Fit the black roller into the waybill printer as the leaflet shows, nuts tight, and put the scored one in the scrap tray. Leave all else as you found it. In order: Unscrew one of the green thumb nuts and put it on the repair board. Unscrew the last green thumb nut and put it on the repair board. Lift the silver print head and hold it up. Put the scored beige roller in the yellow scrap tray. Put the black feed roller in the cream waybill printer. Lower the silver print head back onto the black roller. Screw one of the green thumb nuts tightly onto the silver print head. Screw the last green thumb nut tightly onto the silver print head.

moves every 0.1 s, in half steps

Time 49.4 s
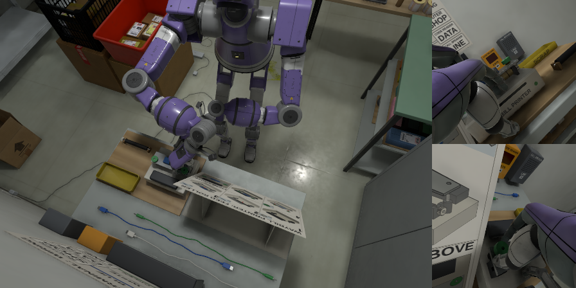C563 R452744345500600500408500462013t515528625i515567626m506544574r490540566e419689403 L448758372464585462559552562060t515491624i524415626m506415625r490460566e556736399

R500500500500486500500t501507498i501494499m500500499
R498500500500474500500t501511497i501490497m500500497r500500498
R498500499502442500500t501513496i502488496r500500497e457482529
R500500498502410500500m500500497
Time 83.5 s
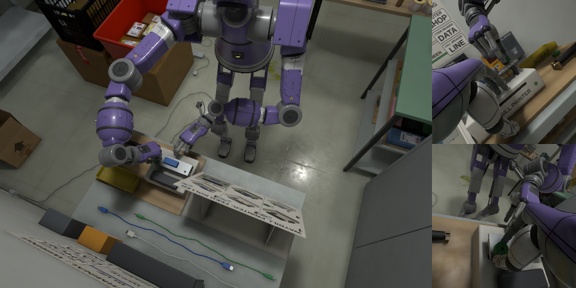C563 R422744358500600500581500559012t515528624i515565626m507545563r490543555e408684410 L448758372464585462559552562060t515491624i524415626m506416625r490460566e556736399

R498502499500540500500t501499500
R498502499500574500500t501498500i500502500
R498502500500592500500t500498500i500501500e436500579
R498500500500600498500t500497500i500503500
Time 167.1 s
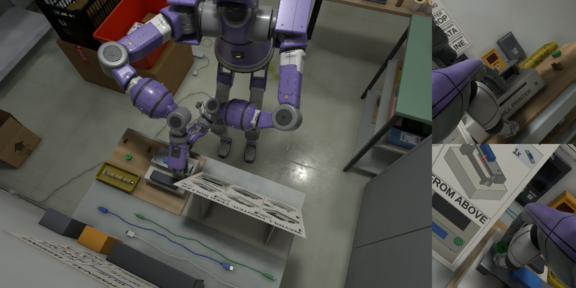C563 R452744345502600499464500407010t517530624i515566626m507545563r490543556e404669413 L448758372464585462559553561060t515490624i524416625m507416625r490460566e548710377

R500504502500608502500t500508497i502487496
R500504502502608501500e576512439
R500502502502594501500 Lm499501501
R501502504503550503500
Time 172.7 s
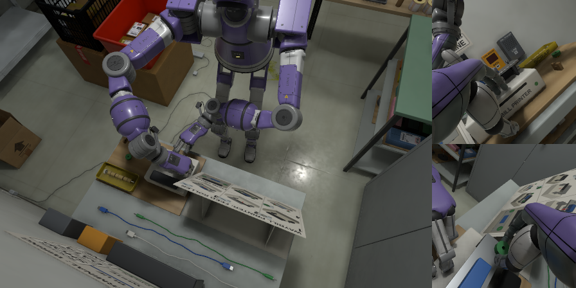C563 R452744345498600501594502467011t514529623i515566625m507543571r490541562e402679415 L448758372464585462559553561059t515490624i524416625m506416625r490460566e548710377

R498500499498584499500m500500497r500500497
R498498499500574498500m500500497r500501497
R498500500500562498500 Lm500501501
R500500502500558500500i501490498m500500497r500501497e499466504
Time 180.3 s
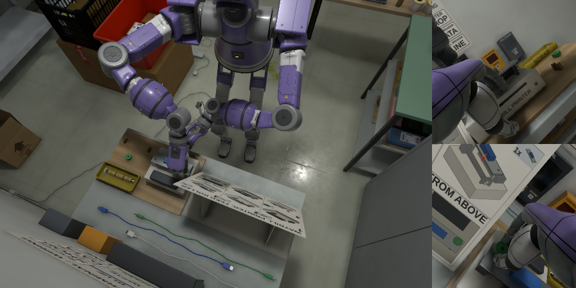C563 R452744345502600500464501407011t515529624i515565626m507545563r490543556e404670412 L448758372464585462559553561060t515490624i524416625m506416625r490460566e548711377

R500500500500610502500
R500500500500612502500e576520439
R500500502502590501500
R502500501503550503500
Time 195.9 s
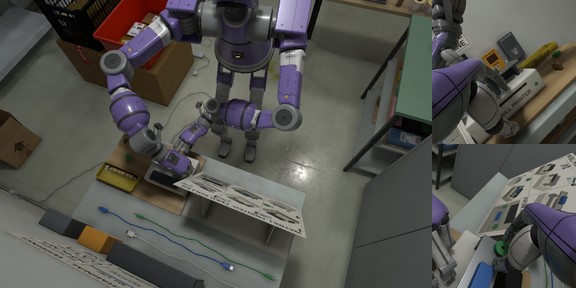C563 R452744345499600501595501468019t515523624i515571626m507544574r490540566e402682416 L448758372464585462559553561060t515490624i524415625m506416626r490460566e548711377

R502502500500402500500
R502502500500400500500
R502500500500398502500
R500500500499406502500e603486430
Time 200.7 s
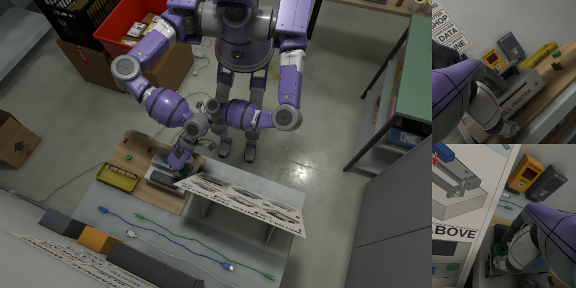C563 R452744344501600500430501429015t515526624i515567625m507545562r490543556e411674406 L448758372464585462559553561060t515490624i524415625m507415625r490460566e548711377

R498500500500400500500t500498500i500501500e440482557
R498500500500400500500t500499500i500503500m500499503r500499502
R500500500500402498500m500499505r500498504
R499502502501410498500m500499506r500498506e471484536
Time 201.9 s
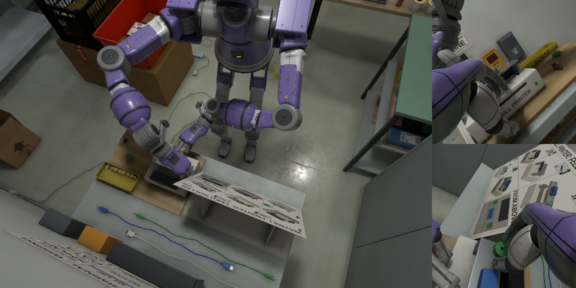C563 R452744345499600501585501448019t515523624i515570626m506543574r490541566e399680419 L448758372464585462559553561060t515490624i524415625m506415625r490460566e548711377

R500500498500406500500
R502500500500402500500
R502502500500400500500
R500500498500400500500e596496428 Lm500501501
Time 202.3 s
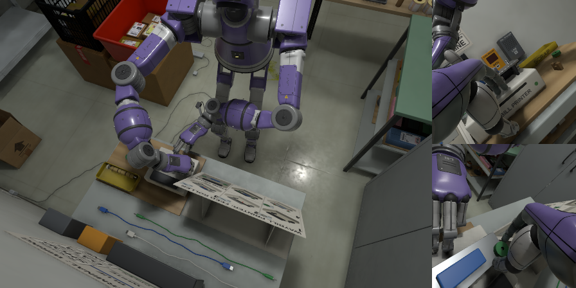C563 R452744345500600500599500517019t515523624i515570626m506543574r490541566e413686406 L448758372464585462559553561060t515490624i524415625m507415625r490460566e548711377

R502500500500402502500
R502498500499430504500
R500500500501470504500e538488479
hold
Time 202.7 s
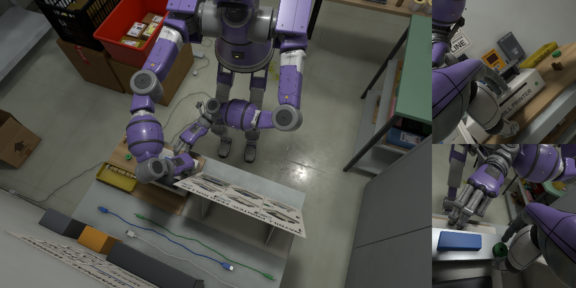C563 R453744345500600500578499562019t515523624i515570626m506543574r490541566e428684397 L448758372464585462559553561060t515490624i524415625m507415626r490460566e548711377

Lm499502500
R500500498t500501500i500498500
Rt500505500i500494500
R500500498498502500500 Lm500502499
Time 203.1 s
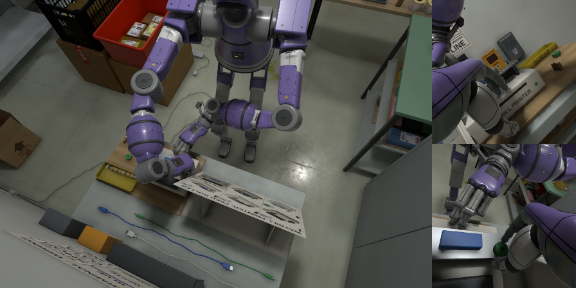C563 R452744345500600501578500562017t515524624i515569626m506543574r490541566e429684396 L448758372464585462559553561060t515490624i524415625m506415626r490460566e548711377

R498500499498504500500t500505500i500494500
R498500500500504500500t500502500i500498500
R500500500500512500500t500503499i501493498
R500502500500522500500t501508498i502489497m500500498r500500498
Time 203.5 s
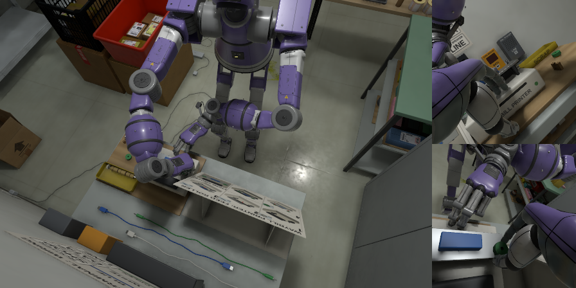C563 R452744344499600500581501558013t515527625i515566626m506543574r490541566e426684397 L448758372464585462559553561060t515490624i524415625m506415625r490460566e548711377

R498502500500552500500t501511497i502487496m500500497r500500497
R498500499500586500500t501511497m500500497
R498500499500604500500t502512497m500500497r500500497e403494575
R498500499500610500500t502511497i501488497m500500497r500500497
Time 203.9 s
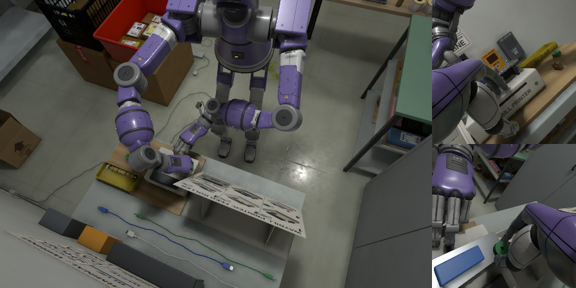C563 R452744344498600501600502507011t514529624i516565625m506544571r490541563e410684408 L448758372464585462559553561060t515490624i524415625m506416625r490460566e548711377

R498498500498606499500m500500497
R498500500498592499500m500500497r500501497e447462556
R498500500498586499500
R498500500500576498500m500500497r500501497
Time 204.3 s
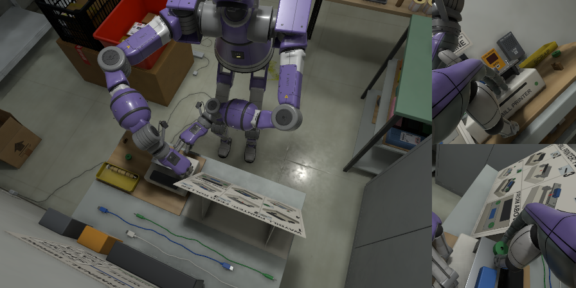C563 R452744344499600501580502440011t515529624i515565626m506544567r490542559e398676419 L448758372464585462559553561059t515490624i524415625m506416625r490460566e548710377

R500500500500566498500e492454510
R500500500500562500500m500500497r500501498
R500500500500564500500
R500500500500568500500e503492495 Lm500501501
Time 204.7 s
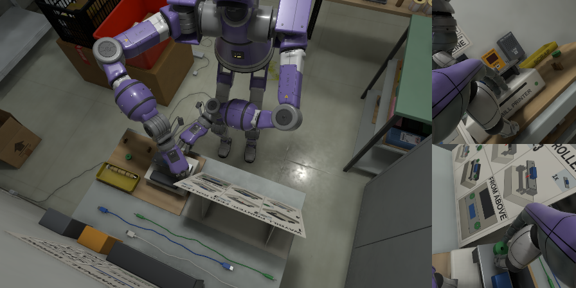C563 R452744345500600501542501409011t515529624i515565626m506544564r490543557e398669420 L448758372464585462559553561059t515490624i524415625m506416625r490460566e548710377

R500500500500570500500t503511497m500501499r500501499
R500500500500578500500
R500500498500596500500e529514464
R500500498500608500500 Lm501501500
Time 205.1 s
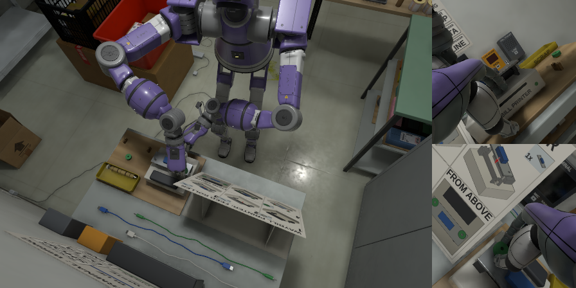C563 R452744345501600501484501401011t515528624i515565626m507545563r490544556e401671416 L448758372464585462559553561059t515490624i524415625m506416626r490460566e548711377

R502500500500612502500e563514436
R502500500500614502500
R502500500500610502500e576518439
R502500500502592501500
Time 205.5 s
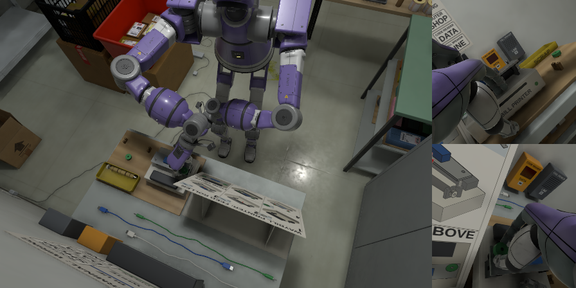C563 R452744344502600499417501445012t515528624i515564625m507545563r490544556e415675404 L448758372464585462559553561060t515490624i524415625m507415626r490460566e548710377

R502500500502548501500
Lm500502500
hold
Lm499502500
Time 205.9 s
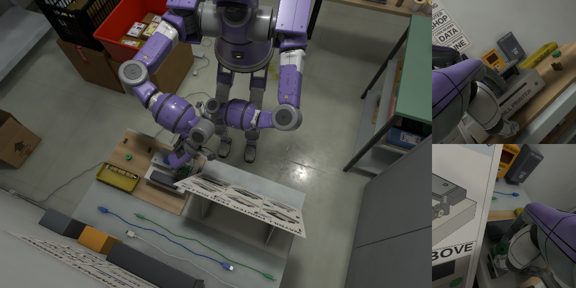C563 R452744344501600500407501463012t514528624i515564626m507545563r490544556e419677401 L448758372464585462559553561060t515490624i524415625m507415626r490460566e548710377

R502500500500496500500t502507499i501494499
R500500500500486500500t500501500i500499500
R500500500500466500500t500499500i500501500
R500500498500434500500t500498500i500501500e454482531
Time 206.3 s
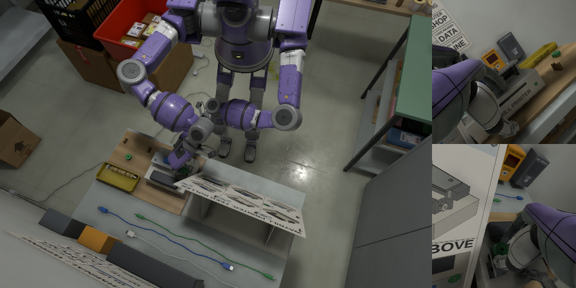C563 R452744344501600500412500452013t515527624i515566626m507545563r490544556e417676402 L448758372464585462559553561060t515490624i524415625m506415626r490460566e548710377

R500500498502410500500t500498500i500501500
R499500502502400500500t499497500i500502500e437482554 Lm500502499
R498500500500400498500t500497500i500503500
R498500500500398498500t500498500i500504500m500500502r500499503e446486558
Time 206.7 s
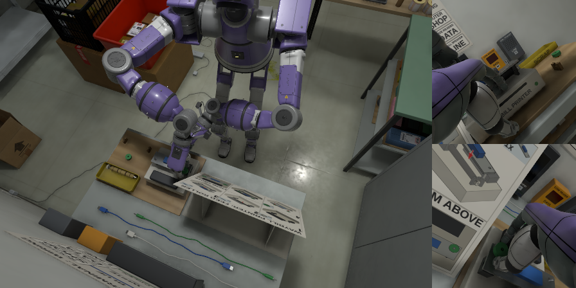C563 R452744344500600501464501407018t514524624i515568626m507545563r490544556e404672412 L448758372464585462559553561059t515490624i524415625m506416625r490460566e548711377

R498500500500404498500m500499507r500497506
R500500502500412498500m500499509r500497506
R500502502500420498500i500500499m500499507r500498506e491468514
R500500500500428498500m500500505r500499505
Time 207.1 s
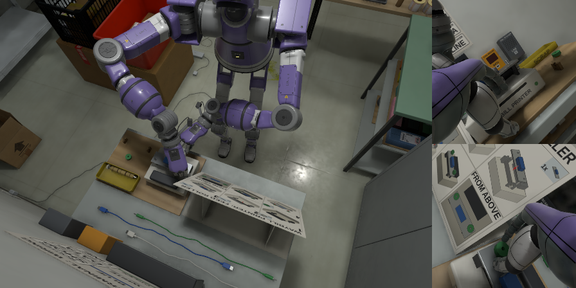C563 R452744345500600501530502405019t514523624i515571626m507543571r490540562e398668419 L448758372464585462559553561060t515490624i524415625m506416625r490460566e548710377

R497496497500436498500 Lm500501500
R497500497500442500500e496528501 Lm500501501
R499500496500438500500e495562503
R500500500500430500500m500500501e501582498
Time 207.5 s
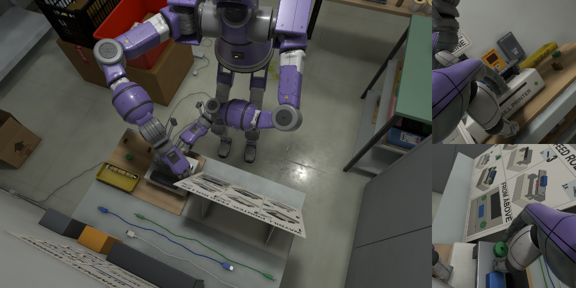C563 R452744344499600501570502429019t514523624i515570625m507543573r490540566e398672419 L448758372464585462559553561060t515490624i524415625m506416625r490460566e548711377

R498498500500424498500e515572486
R499504502500414500500
R500502498500404500500
R501502498500400500500
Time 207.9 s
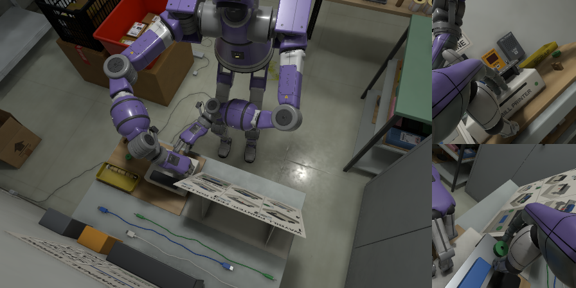C563 R452744344499600501599501484019t514523624i515570625m507543574r490540566e405684413 L448758372464585462559553561059t515490624i524415625m506416625r490460566e548711377

R502500500500402500500
R500500500500402502500e598494427
R500500500500404502500
R501498498499434504500
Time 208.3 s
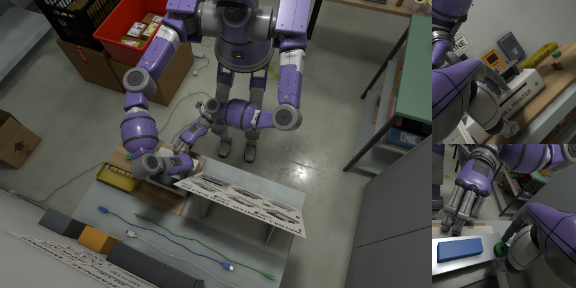C563 R452744345501600500585499553019t514523624i515570625m507543574r490540566e424685399 L448758372464585462559553561059t515490624i524415625m506416625r490460566e548710377

R500500500499474504500
Lm500501500
R498500499
R500500498500500502500
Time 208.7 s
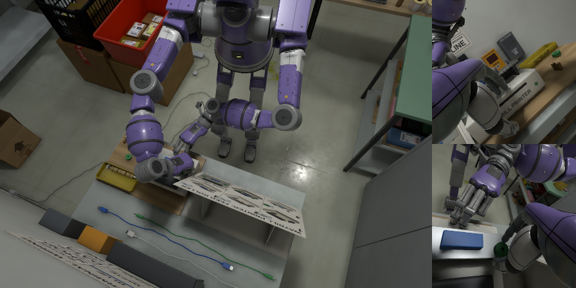C563 R452744345500600500578500562019t514523624i515570625m507543574r490540566e428685397 L448758372464585462559553561060t515490624i524415625m506416625r490460566e548710377

hold
Rt501502500i500499500
Rt501505500i500496500
R500502498500502500500
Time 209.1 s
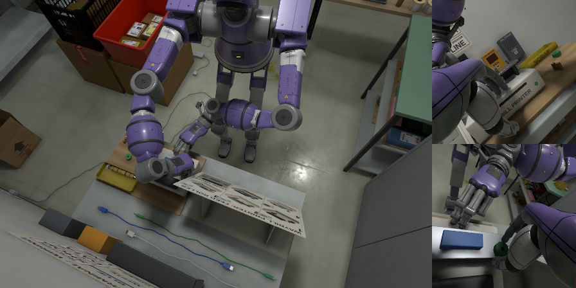C563 R452744345499600500578501562015t515526624i515568625m507543574r490540566e428684397 L448758372464585462559553561060t515490624i524415625m506416625r490460566e548710377

R501502498500504500500t500504500i500496500
R500500500500506500500t500504500i500501500
R500500500500514500500t499500500i500499500e481494509
R500500500500526500500t500506499i501494499m500500499r500500499
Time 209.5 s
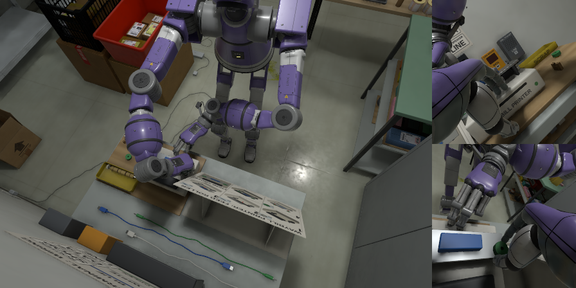C563 R452744344499600500583501555013t515527625i515568625m507543574r490540566e427684398 L448758372464585462559553561060t515490624i524415625m506416625r490460566e548710377

R498500500500558500500t501512497i502487497m500500497r500500497
R498502500500592500500t502514496i502486496e402498564
R498500500500608500500t503515495i502486496m500500497r500500497
R498500500500608498500t503515495m500500497r500500497
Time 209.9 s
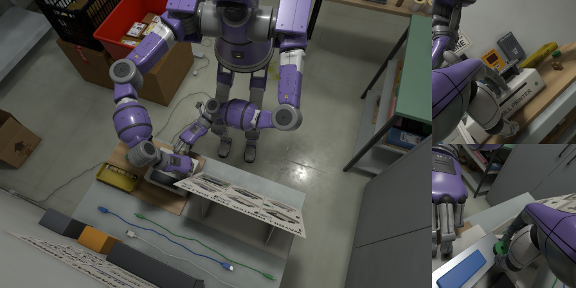C563 R452744344498600501600502492010t514529624i516565625m507543571r490540562e409683409 L448758372464585462559553561060t515490624i524415625m506416625r490460566e548710377

R498500500500600498500i501486496m500500497e432478568
R500498500498592499500m500500497r500501497e452458548
R500500500498582499500m500500497r500501497
R500500500498572499500
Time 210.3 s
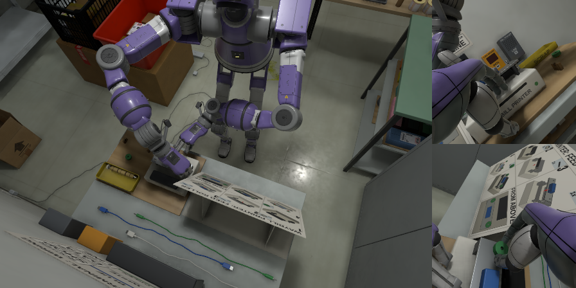C563 R452744344499600501574501433010t515529624i515565625m507543567r490541559e398676419 L448758372464585462559553561060t515490624i524415625m506416625r490460566e548711377

R500500500500564498500m500500497r500501497e494456508
R500500500500562498500 Lm500501499
R500500500500564500500e505476495
R500500500502570500500m500501498r500502499
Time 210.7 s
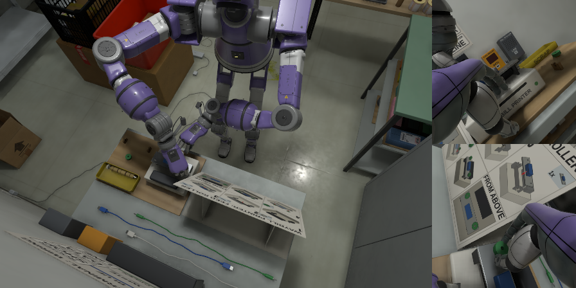C563 R452744345500600501535501406010t514529624i515565625m507543565r490542556e397669420 L448758372464585462559553561060t515490624i524415625m506416625r490460566e548711377

R502500500500572500500
R502500500500584500500
R500500498500598500500e533514459 Lm500502500
R500500498500608500500 Lm500502501
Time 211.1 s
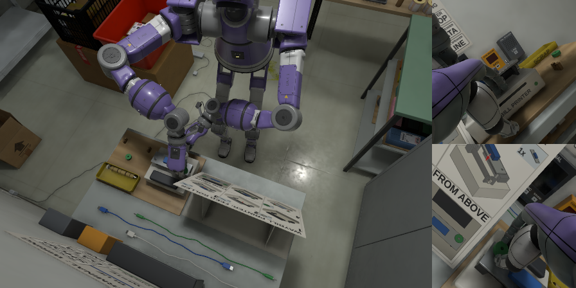C563 R452744345502600501471501404011t514529624i515565625m507544563r490543556e401672415 L448758372464585462559552561059t515490624i524415625m506416625r490460566e548711377

R501500498500612502500e563514436
R500500498500614502500 Lm500501501
R500500498500612502500e578520438
R500498500502584501500
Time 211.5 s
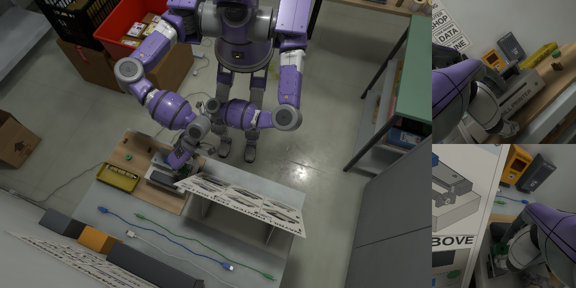C563 R452744344501600499411501455011t513529624i515564625m507544563r490543556e416676403 L448758372464585462559553561059t515490624i524415625m506416625r490460566e548711377

R500498500502538501500 Lm500501500
R500500500t505516496m500501500
hold
Rt505515496i502488496 Lm499500500
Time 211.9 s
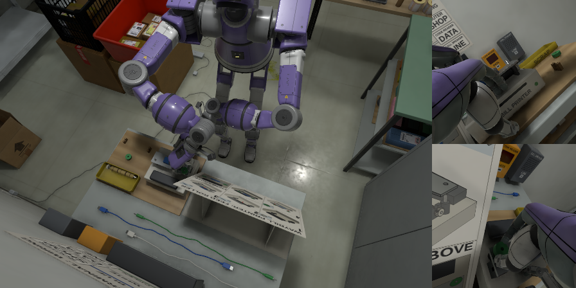C563 R452744345501600499407501463011t514529624i515564625m507545563r490543556e419677401 L448758372464585462559553561059t515490624i524415625m506416625r490460566e548711377

Rt502507498i501494498
R500500498500496500500t499500500i500500501m500499500
R500500498500488500500t499499500i500501500
R500500500500478500500t500498500i500501500 Lm501500500
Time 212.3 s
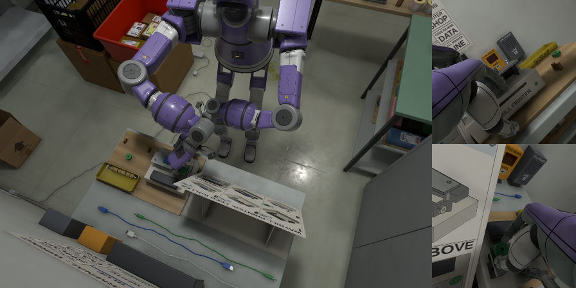C563 R452744344501600500410501457014t513527624i515566625m507544563r490543556e418677401 L448758372464585462559553561060t515490624i524415625m506416625r490460566e548711377

R500500500500456500500i500502499
R500500500500428500500t500498500i500502500e454482533
R498500500500410500500i500502500
R498500500500408500500i500501500
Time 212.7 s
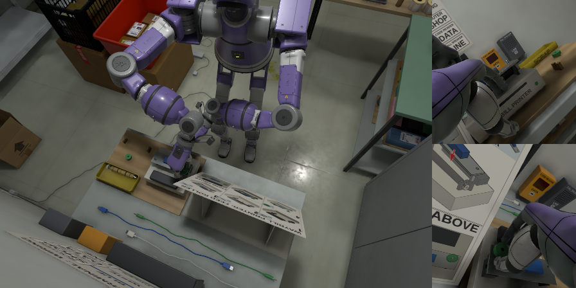C563 R452744344500600500445500417017t513525624i515568625m507544563r490543556e410674408 L448758372464585462559553561060t515490624i524415625m507415625r490460566e548710377

R498500500500430500500t501499500i500501500m500499505r500498504e456488541 Lm500501500
R500500502500466498500t501499500m500499506r500499505
Ri500501500m500500506r500499505
Rt501499500m499500506r500499505
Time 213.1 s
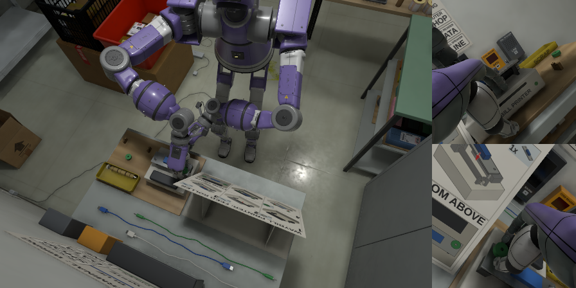C563 R452744344501600500466500406018t514524624i515569625m507543569r490542561e404672413 L448758372464585462559553561060t515490624i524415625m507415625r490460566e548711377

Rt501500500m499500505r500498506
Rt501504500i500497500m499500505
Lm499502500
R500502500500502502500
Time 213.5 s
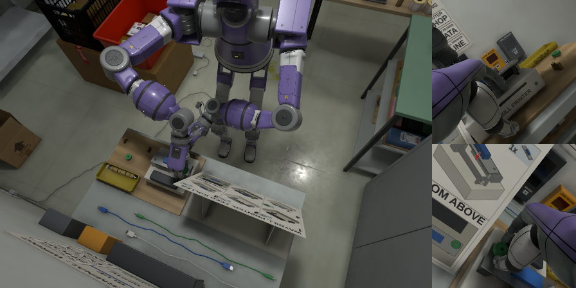C563 R452744345501600500465500406014t515527624i515568625m506543574r490540566e404672413 L448758372464585462559553561060t515490624i524415625m506415625r490460566e548711377

R500502500500504502500t500501500i500496500
R500500500500504500500t500499500
R500500500500504500500i500496500
R500502500500508500500t501505499m500500499
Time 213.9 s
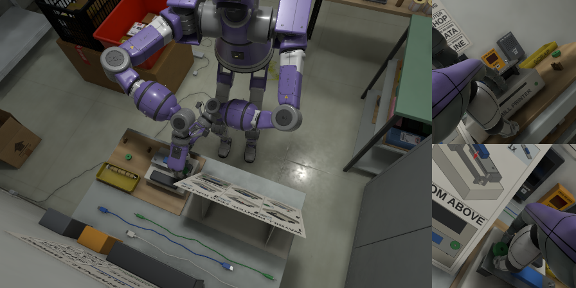C563 R452744345500600500462500408014t515526624i515566625m506543574r490540566e404673412 L448758372464585462559553561060t515490624i524415625m506415625r490460566e548711377

R500502500500514500500t501511497i501491497m500500497r500500497
R500500500500522500500t502517496i503485495 Lm501502500
R500500500500532500500i502485495m500500497
R502500500500548500500t502516496i502485495m500500497r500500497e534504469
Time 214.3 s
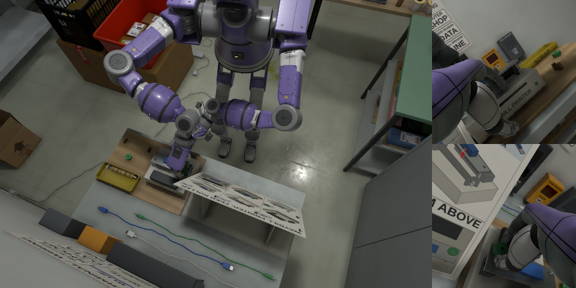C563 R452744345501600500444500417011t514529624i516565625m506543571r490540563e407674410 L448758372464585462559553561060t515490624i524415625m506416625r490460566e548711377

R500500498500566500500m500500497
R500500500500576500500m500500497r500500497
R500500500500578500500t504516496i502486496m500500497r500501497e554516460
R500500500502558501500
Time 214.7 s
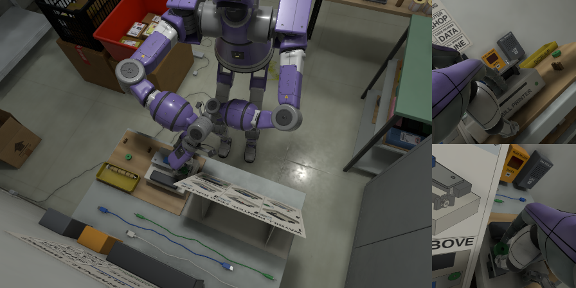C563 R452744344501600500410501457010t512529624i516564625m506543567r490541559e417676402 L448758372464585462559553561060t515490624i524415625m507416625r490460566e548711377

R500500500502528501500t506516496m500500497r500501497
hold
Rm500500497r500501498
Rt507515496m500501498
